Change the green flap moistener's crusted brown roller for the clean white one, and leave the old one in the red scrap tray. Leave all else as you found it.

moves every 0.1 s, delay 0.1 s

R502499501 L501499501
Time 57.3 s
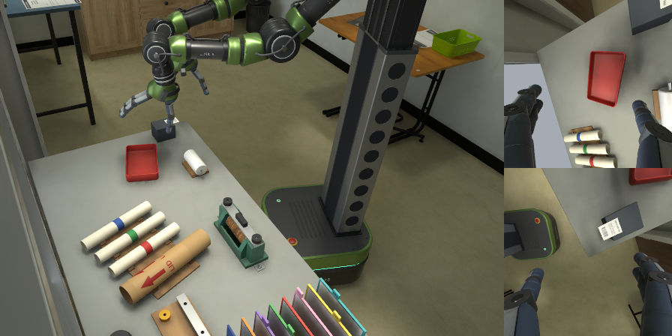C539 R455693590500600500402500482126t500425646i512574647m488574647e508610630 L433685530453588491586548516126t500575645i512426647m488426647e529622548

R502496501e497493499 L501496501
R502488501e497486499 L501489501e497487500
R502479502e498479500 L501479501e497479500
R503472502e498473500 L502472501e497473500
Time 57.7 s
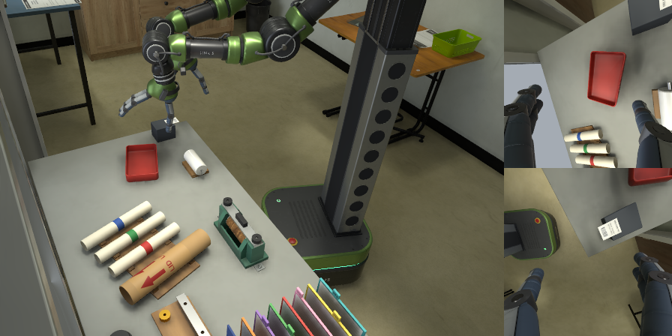C539 R454691590500600500402500482126t500425646i512574647m488574647e508610630 L433683530453588492586548516126t500575645i512426647m488426647e529621548

R503471502e497469499 L502471501e497470500
R503476502e496469498 L502476501e497472500
R502485501e495477498 Le497480499
Re496486498
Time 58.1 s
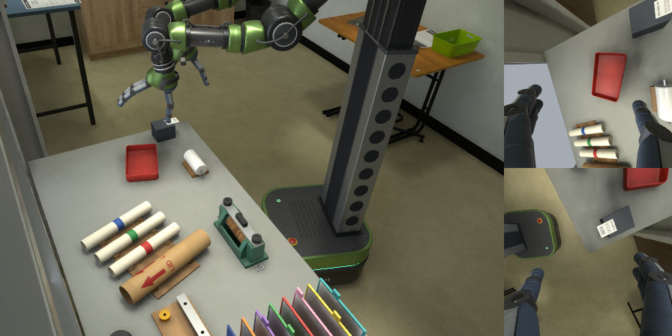C539 R455683590500600500402500482126t500425646i512574647m488574647e509602630 L433675531453588491586548516126t500575645i512426647m488426647e529613548

hold
hold
hold
hold
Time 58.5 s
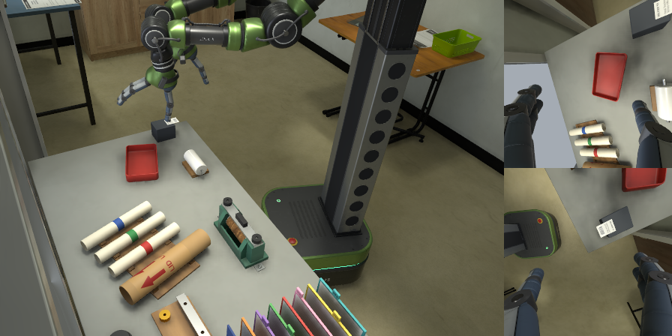C539 R454682590500600500402500482126t500425646i512574647m488574647e508599630 L433674530453588492586548516126t500575645i512426647m488426647e529611548

L502498501
R502498502500505501500t500508500i500492500m500492500 L503499502498505499500t500491500i500509500m500509500
R500499502501515502500t500512500i500488500m500488500 L505502505495514497500t500488500i500512500m500512500
R497499504501528504500t500511500i500489500m500489500 L508506510492527495500t500489500i500511500m500511500
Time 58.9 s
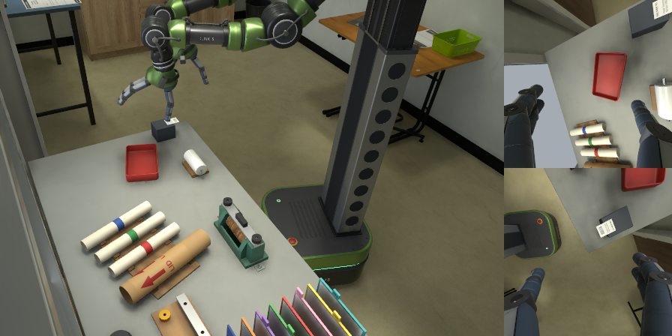C539 R455682590500600500401500485123t500429646i512569647m488569647e508600630 L433674531453588492587547513123t500571646i512431647m488431647e529611548

R496499506502541505500t500510499i500490499m500490499 L513509516489540492500t500489499i500511499m500511499
R497499509502551505500t500511500i500489500m500489500 L517510520487550489500t500489500i500511500m500511500
R500499512502557504500t500511500i500489500m500489500 L521510524487555487500t500489500i500511500m500511500
R503498515502560502500t500512500i500488500m500488500 L523509525487558486500t500488500i500512500m500512500
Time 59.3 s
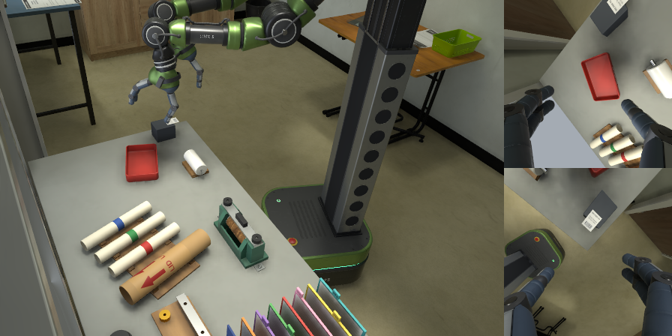C539 R453682592495600504405494529095t500443646i512555647m488555647e513607635 L436677536460592501587538469095t500557646i512445647m488445647e529612551

R506498517502560501500t500511500i500489500m500489500 L524508527489559487500t500488500i500512500m500512500
R509498518502560501500t500511500i500489500m500489500 L525506527490559487500t500489500i500512500m500512500
R512499519501560502500t500511500i500488500m500488500 L526504528491559488500t500488500i500512500m500512500
R514500520501560503500t500504500i500497500m500497500 L528503529492560489500t500491499i500507499m500507499
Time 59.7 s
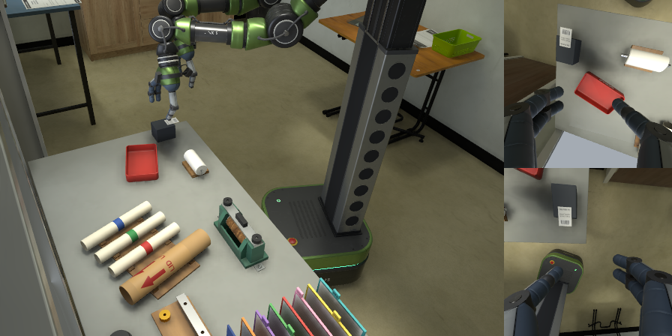C539 R454682597498600509444491582069t500456646i512543647m488543647e522618644 L444680545479597510553520417068t500543646i512458647m488458647e532615557

R516501521501560503500t500515497i500488498m500488498 L528502530493560490500t500498500i500502500m500502500
R516502522501560505500t500501500i500499500m500499500 L529501531494560491500t500493499i500505499m500505499
R516503522500559507500t500515497i500488498m500488498 L528501531495560493500t500482496i500515498m500515498
R514503520500554509500t500498501i500501501m500501501 L529501532495561494500t500495500i500504500m500504500
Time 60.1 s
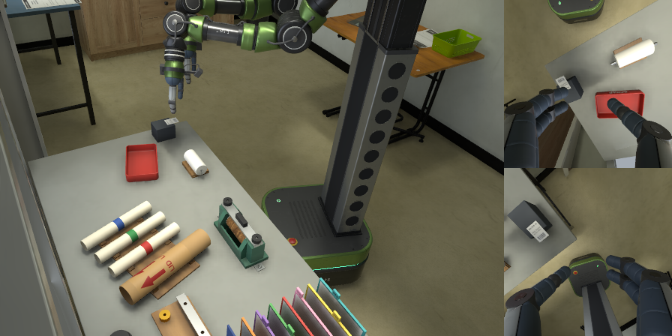C539 R458683604501599511508489599052t500466645i512534646m488534646e536627651 L452681555498599511490511401054t500535645i512465646m488465646e541621562

R512502518500545510500 L529502531495561496500t500504501i500498501m500498501
R509501513500532508500i500504501m500504501 L529502531495561497500
R505500507500518505500 L528503530494560497500
L525503528494555498500i500498500m500498500
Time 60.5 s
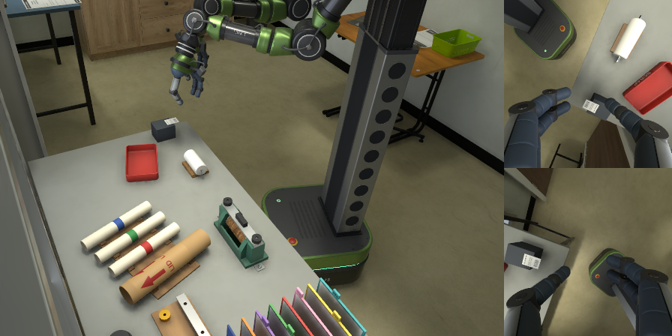C539 R461683610496599511555493583052t500465645i512534647m488534647e549633657 L461682566509600503430508429051t500534645i512467647m488467647e553628565

R501500500t500499500 L521504523495547499500
L515503516496533500500
L509502509498519500500
hold
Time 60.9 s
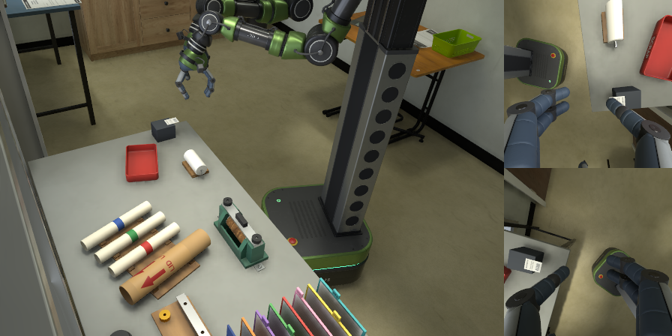C539 R461683610496599511558493581053t500464645i512535647m488535647e551633657 L467683573509599492405507471053t500535646i512465647m488465647e563631566

hold
hold
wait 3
R502499501 L502498500
hold
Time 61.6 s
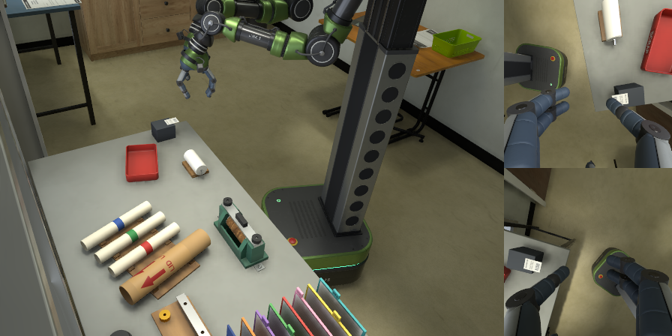C539 R461683610496599511558493581053t500464645i512535647m488535647e551633657 L468683573509599491403507475053t500535646i512465647m488465647e564632565

hold
hold
hold
B500502501
B501508505
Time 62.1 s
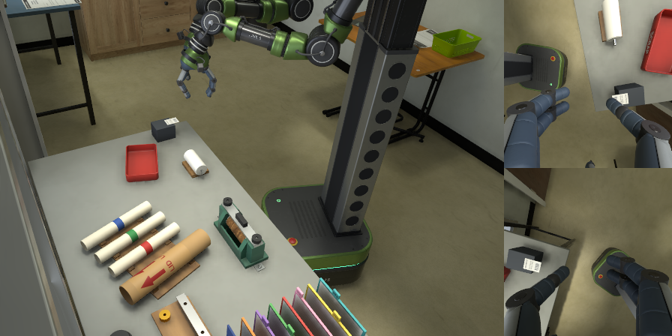C539 R461683611496599511558493581053t500464645i512535647m488535647e551633658 L468683573509599491403507475053t500535646i512465647m488465647e565632565

B502518510
B503528516
B503538521
B504546525
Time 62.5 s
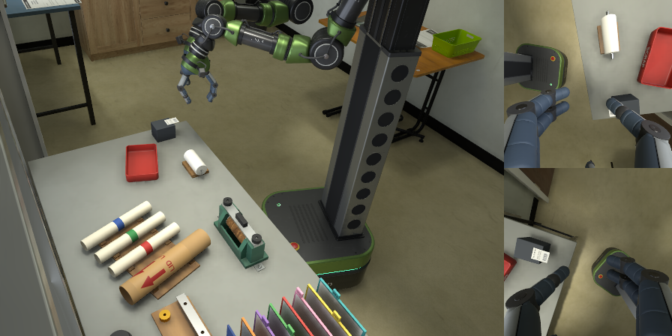C539 R462684599496599511555494583053t500464645i512535647m488535647e550633650 L470683562509599491404507472053t500535646i512465647m488465647e566632558

L502500496 B504553529
B505558532
R502499501 B505562535
B505565537
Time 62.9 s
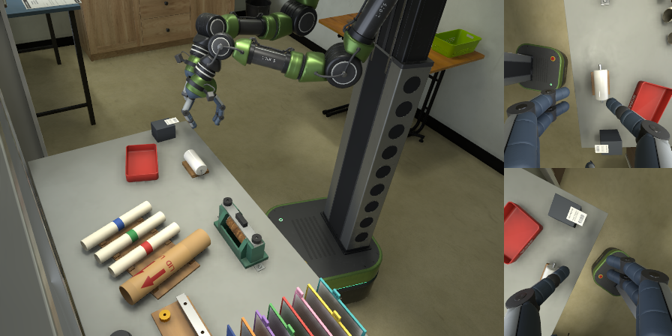C539 R467683563495599511548493588053t500464645i512535647m488535647e550633624 L478683526510599493407507463053t500535646i512465647m488465647e574632534

B505567538
B505567538
B505566537
B504563536
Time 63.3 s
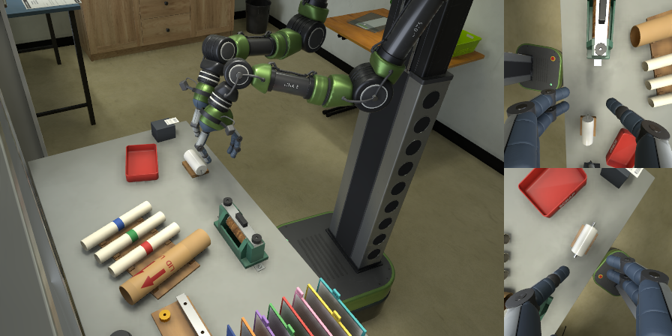C539 R478683520493599510538493592053t500464645i512535647m488535647e554633591 L492683485511599494412507453053t500535646i512465647m488465647e587632504

B504559533
B504553530
B505547526
B504539523
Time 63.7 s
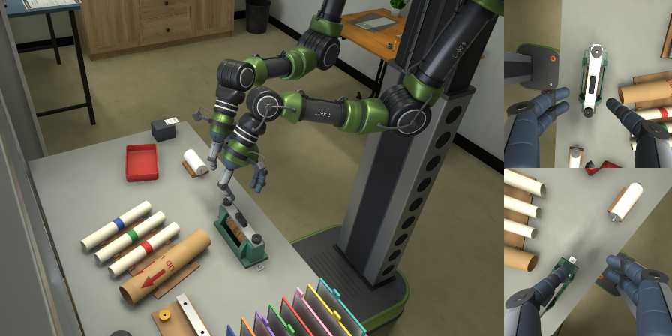C539 R491683484492599510529493596053t500464645i512535647m488535647e560633561 L509683451511599495417507445053t500535646i512465647m488465647e601632478

B503530518
B502521512
B501511506
hold
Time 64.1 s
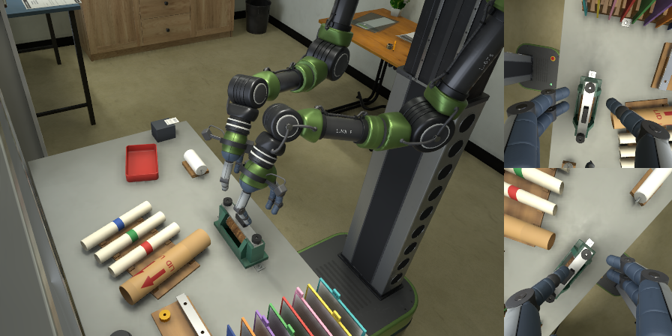C539 R498683468492599509524493597053t500464645i512535647m488535647e564633546 L518684435511599496419507441053t500535646i512465647m488465647e610632464

hold
hold
hold
hold
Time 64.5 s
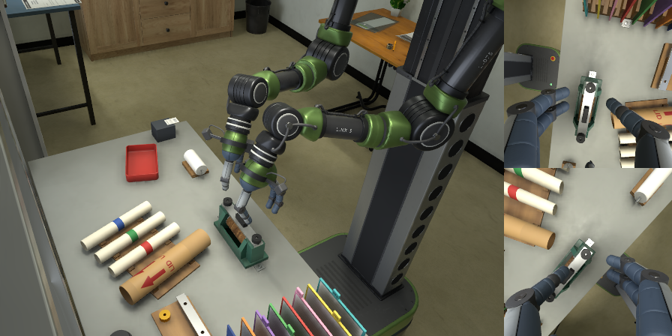C539 R498683469492599509524493597053t500464645i512535647m488535647e564633545 L517683436512599495419507441053t500535646i512465647m488465647e610632464

hold
hold
hold
hold
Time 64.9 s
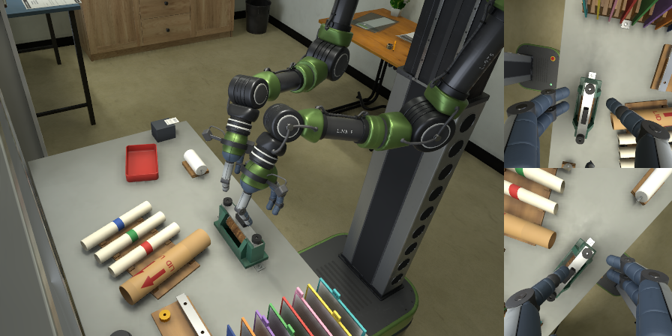C539 R498683468492599509524493597053t500464645i512535647m488535647e564633545 L518683435512599496419507441053t500535646i512465647m488465647e611632464

hold
hold
hold
hold
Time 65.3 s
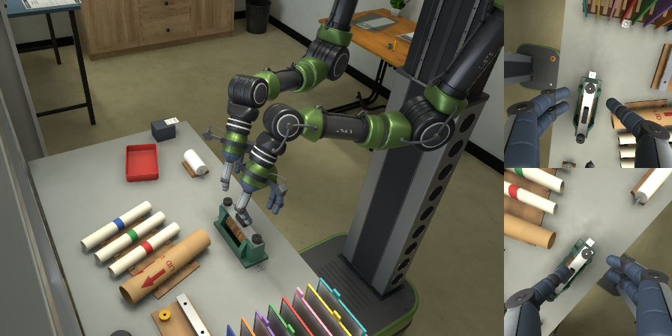C539 R498683468492599509524493597053t500464645i512535647m488535647e564633545 L518683436512599495419507441053t500535646i512465647m488465647e611632464

R501506500t500505500i500495500m500495500 L501506501t500495500i500505500m500505500
R500513501 L500513501
R500524502t500505500i500495500m500495500 L499525502t500495500i500505500m500505500
R499532503500501501500t500505500i500495500m500495500 L497532503t500495500i500505500m500505500
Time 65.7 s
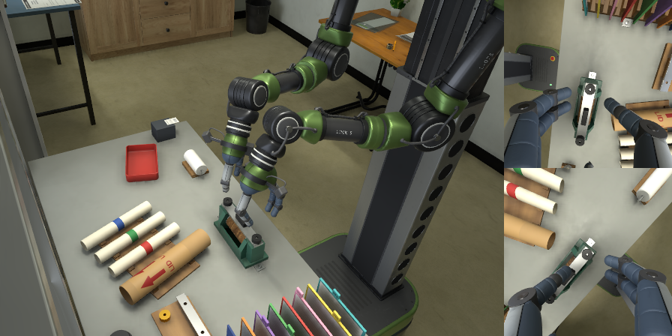C539 R498686468492599509524493597046t500468645i512531647m488531647e564633545 L518686436512599495419507441046t500532646i512469647m488469647e611632464

R499533503t500501500i500499500m500499500 L497534503t500498500i500501500m500501500
R500531502t500509498i500493498m500493498 L498531502t500491498i500507499m500507499
R500526501t500503500i500497500m500497500 L500526501t500498500i500503500m500503500
R501523501t500510497i500492498m500492498 L501523501t500490497i500508498m500508498
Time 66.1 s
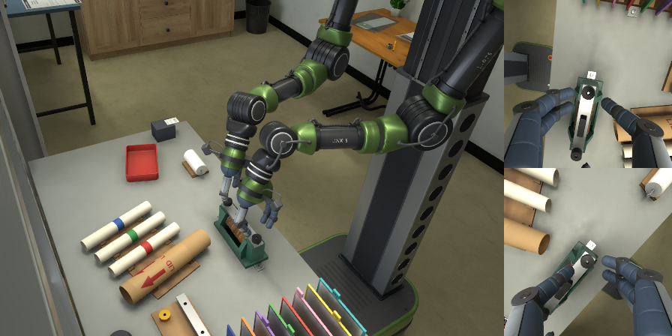C539 R497696469491599509525493597036t500473645i512527646m488527646e564633545 L516697436512599495419507441036t500526645i512473646m488473646e609632464

R501520501t500499501i500501501m500501501 L501520501t500502501i500500501m500500501
R501518501t500498501i500501501m500501501 L501518501
R501512501 L501512501i500497501m500497501
R501506500i500501500m500501500 Li500499500m500499500
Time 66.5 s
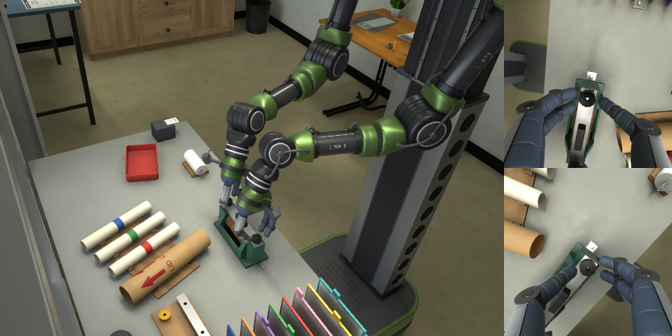C539 R497703469491599509525493597033t500475645i512525647m488525647e564633544 L516703436512599495419507441034t500525645i512475647m488475647e608631463

L501502500
hold
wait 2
Rt500505500i500495500m500495500 Lt500495500i500505500m500505500
hold
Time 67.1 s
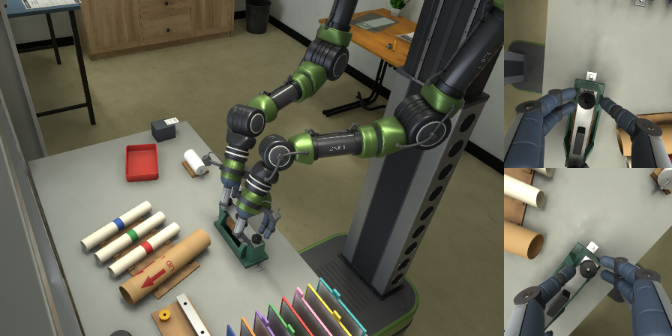C539 R497704469491599509525493597035t500474646i512526646m488526646e564633544 L516705436512599495419507441035t500527646i512475647m488475647e608631463

Rt500505500 Lt500495500i500505500m500505500
Rt500505500i500495500m500495500 Lt500495500i500505500m500505500
Rt500505500i500495500m500495500 Lt500495500i500505500m500505500
Rt500505500 Lt500495500i500505500m500505500
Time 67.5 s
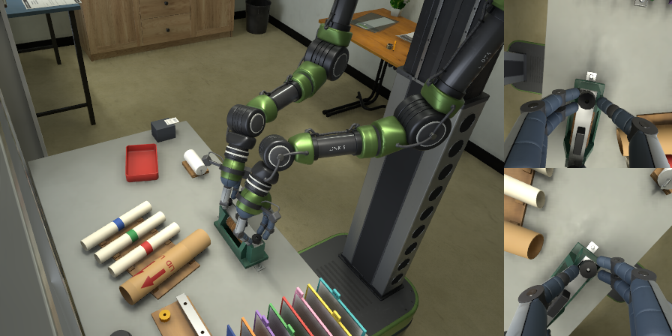C539 R497704469491599509525493597024t500479646i512521646m488521646e564633544 L516705436512599495419507441024t500521646i512480647m488480647e608631463

Rt500500499i500495500m500495500 Lt500499500i500505500m500505500
Rt500499499i500495500m500495500 L501499501t500496499i500503499m500503499
Rt500503499i500499500m500499500 Lt500488495i500509496m500509496
Rt500512497i500495498m500495498 Lt500480491i500514494m500514494
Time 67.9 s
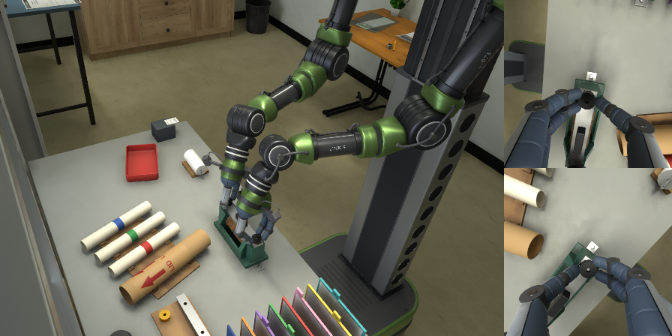C539 R497704469491599509525493597019t500479645i512516647m488516647e564633544 L516705436512599495419507441019t500519646i512483647m488483647e608631463

Rt500520493i500490496m500490496 Lt500478489i500516493m500515493
Rt500524489i500485493m500485493 Lm500515494
R501499501500492500500t500522490m500484493 L501498500500492500500t500480491
R502499501500478500500i500484493m500483493 L502499500500478500500
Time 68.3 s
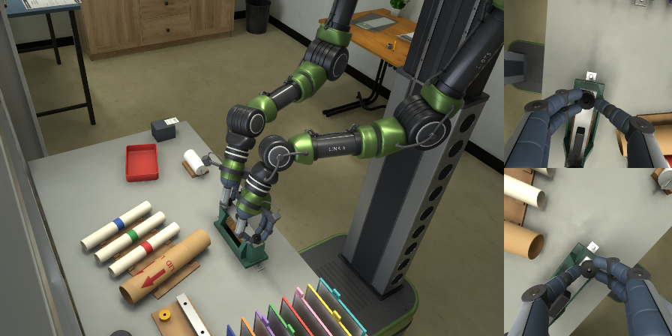C539 R497704468491599509525493597016t500483645i512515646m488516646e564633544 L516705436512599496420507441016t500517644i512484646m488485646e608631463

R503499501500459500500i500485494 L502499499500459500500
R503499502501441500500 L502499499500442500500
R503499502500429500500 L502499499500430500500
R502499503500422499500 L502499499500423500500
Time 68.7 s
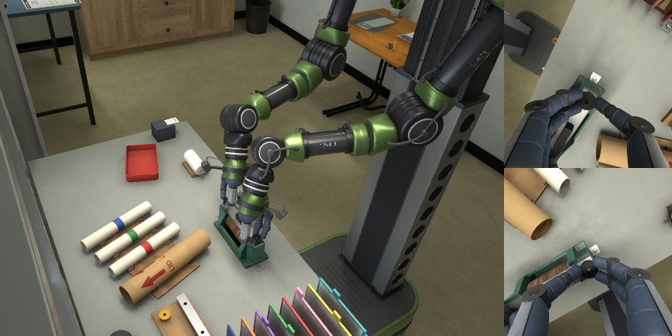C539 R497704468488599506480492598015t500483645i512515646m488516646e562633544 L516705436512599502454508412015t500517644i512484646m488485646e603629463

R502499503499420499500 L502498499499421500500
R501499503500420499500 L503498500499420499500
R500499503500420499500 L503498500500420499500
R500499503500420498500 L503498501500420499500
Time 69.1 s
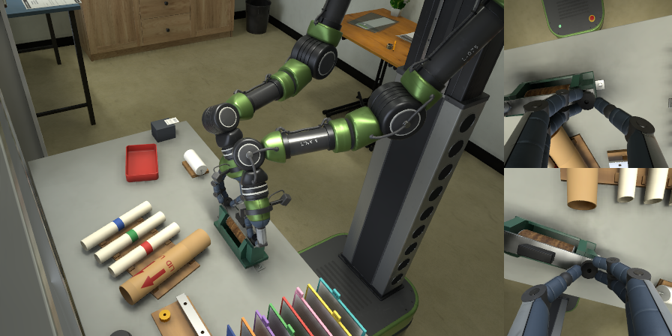C539 R498704469487599494412491547015t500483645i512515646m488516646e553629538 L517705436506599511539508408015t500517644i512484646m488485646e590622461

R499499503501420498500 L502498501500420499500
R499498502501420499500 L502498502501420499500
R498498502501420499500 L502498502501420499500
R498498502501420499500 L501498502501420499500
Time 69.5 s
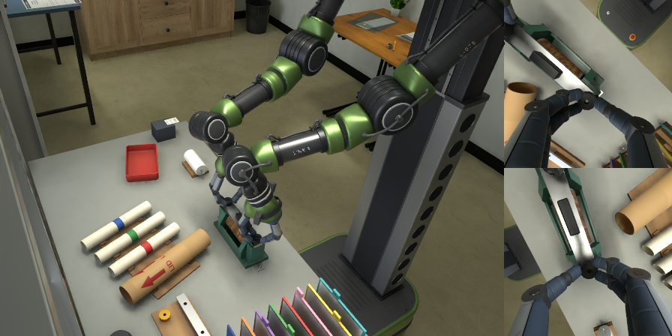C539 R498704469496599487408492461015t500483645i512515646m488516646e544622528 L517705436495599511596508472015t500517644i512485646m488485646e581616455

R498498501501419500500 L500498503501420499500
R498499500501419500500 L500499503502420500500
R498499500501419501500 L500498502502420501500
R498499499502419501500 L499498502502420501500
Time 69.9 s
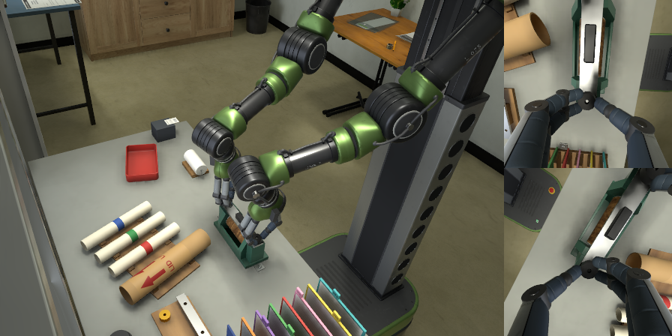C539 R497704469508599489473492404015t500483645i512515646m488516646e541617520 L518705436488599503582508557015t500517644i512485646m488485646e585618451

R498499498501419501500 L499498502501420501500
R499499498501420501500 L498498502501420501500
R499499498501420501500 L498498501501419501500
R500499498501420501500 L498499501501419502500
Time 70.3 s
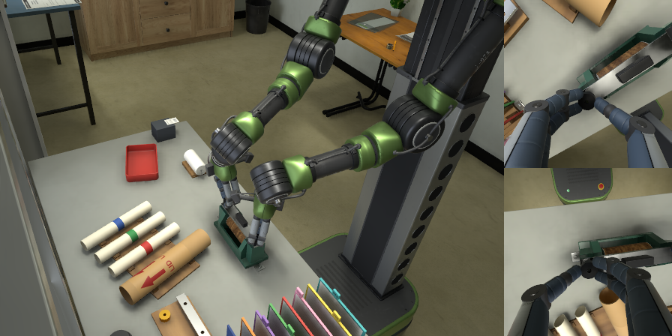C539 R497704469514599499558492419015t500483645i512515646m488516646e548620520 L517705437490599492508509599015t500517644i512485646m488485646e598626453

R501499497500419502500 L498498500501419502500
R501499497500419502500 L498498500500420502500
R502499498500424502500 L498498499500425503500
R502499498500434502500 L498498499500435503500
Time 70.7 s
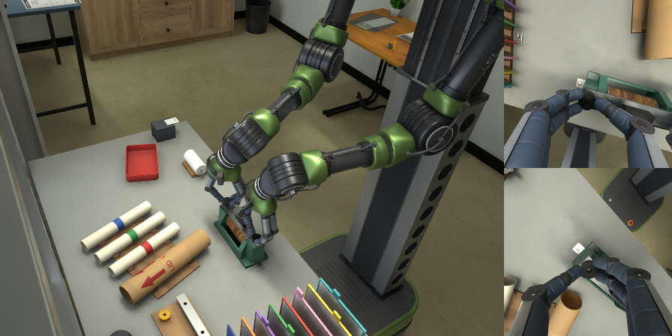C539 R497704469509599510599492494015t500483645i512515646m488516646e557627530 L517705437501599487427509568015t500517644i512485646m488485646e609631458

R502498498499452502500 L499498499500452503500
R502499499499471501500 L499498499500472503500
R501499499
hold
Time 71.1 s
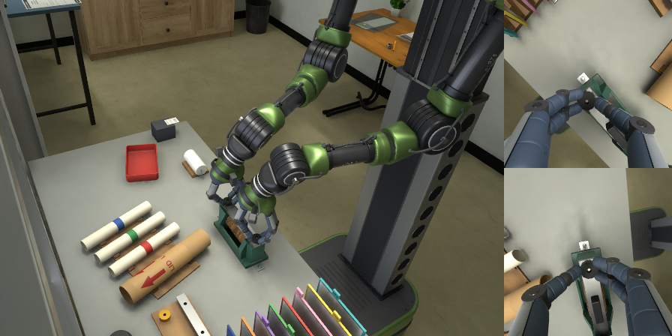C539 R497704469502599513589493544015t500483645i512515646m488516646e562631538 L516705437505599489403507523015t500517644i512485646m488485646e613633461

hold
hold
R502499499500501500500t500516494i500488496m500487495 L501499500t500485494i500511496m500511496
Rt500505499i500496499m500495499 L501499500500501500500t500495498i500504499m500504499
R502499499500502500500t500499500i500501500m500501500 Lt500501500i500499500m500499500
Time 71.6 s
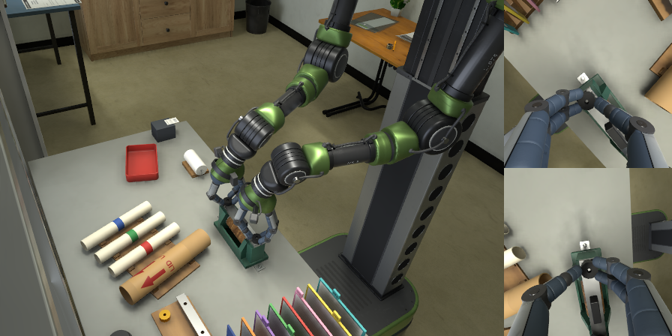C539 R497704469501599513588493546016t500483645i512515646m488516646e562631538 L516705437504599489403507521015t500517644i512485646m488485646e614633462

R501499500499505500500t500498500i500502500m500502500 L501499499500504500500t500502500i500498500m500498500
R501500500499516500500t500497500i500503500m500503500 L501499500500516500500t500503500i500497500m500497500
R500500501500531500500t500497500i500504500m500504500 L502499500499531500500t500504500i500496500m500496500
R500499501500550500500t500495500i500506500m500505500 L502499500500550500500t500505500i500495500m500494500
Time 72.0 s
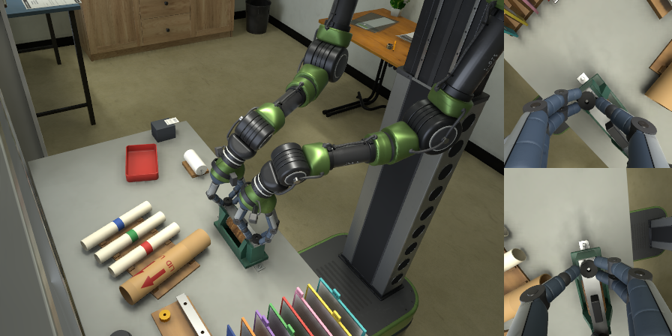C539 R497704469502599512591493541021t500480646i512517646m488518647e562631538 L517705437504599488404507526021t500519645i512482646m488482646e613633462

R499499501500565500500 L503500501500565500500t500505500
R499499501500574501500 L502499500500574500500t500502500i500497500m500497500
R499499501501577501500t500499500 L501499501501578501500
R500498502501578501500 L500498501501578501500
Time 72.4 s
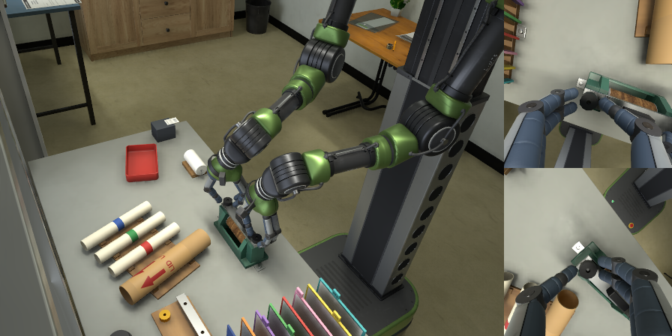C539 R497705469510599508597492479030t500475646i512523646m488523647e557627530 L517705436497599487438508578031t500525645i512478646m488477646e610631458

R500498503501578500500 L501499501501578500500
R501498503501578500500 L502499500501578499500
R501498504501578500500 L502499500500579499500t500500501
R502498503501578500500 L502498500500579499500
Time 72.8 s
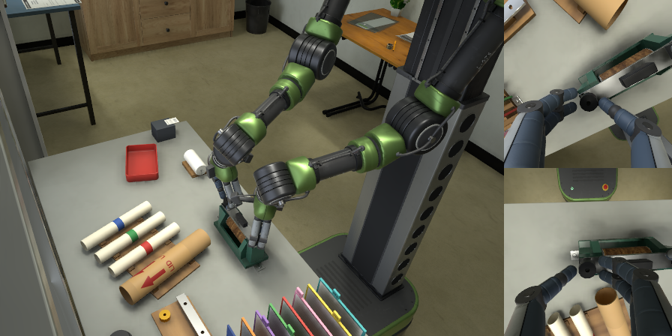C539 R497705469513599497546492411031t500475646i512523647m488523647e548620520 L517705436488599494521508597031t500524645i512477646m488477646e598626453

R502498503501579500500 L501498501500579499500
R502498503500579499500 L501498501500578499500
R502498502500579499500 L501498501500578499500
R502499502500578499500 L501498500500578499500
